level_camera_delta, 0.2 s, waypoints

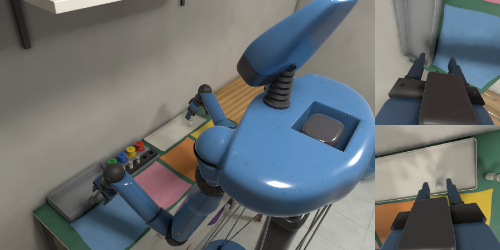R 90 1027 1463, -29 93 23, 61 -1 79, 44. L -285 979 791, -35 89 28, 70 45 -55, 60. Base. Camera 1113, 4 60 80, 100 -7 0

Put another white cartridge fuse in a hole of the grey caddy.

R501515503500500500500 B500500500
